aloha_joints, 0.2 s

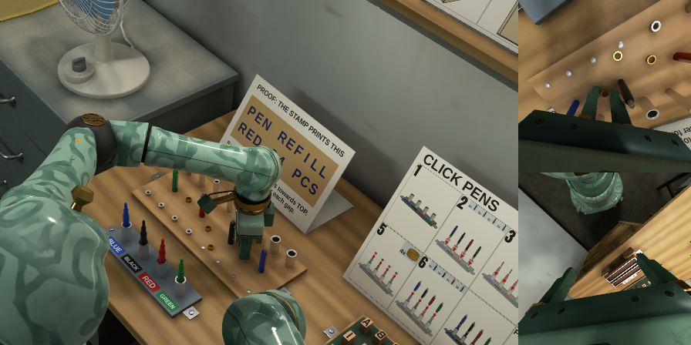R joints 127 12 -97 113 144 -95 125, 349 7 243, 0 0 -100, 0 100 0, 110. L joints 58 72 -59 88 108 -98 34, 461 489 25, -1 0 -100, 18 98 0, 22. Torso joints 292. Base. Camera 166 -478 1159, 22 70 -68, 97 -21 10
[1.016, 1.250, -1.027, 1.537, 1.893, -1.716, 0.586, 0.20, 2.222, 0.215, -1.697, 1.969, 2.509, -1.652, 2.178, 1.00, 0.292, 0.000, 0.000, 0.000]

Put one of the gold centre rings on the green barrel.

[1.017, 1.249, -1.027, 1.537, 1.894, -1.718, 0.588, 0.08, 2.222, 0.215, -1.697, 1.969, 2.510, -1.652, 2.178, 1.00, 0.292, 0.000, 0.000, 0.000]
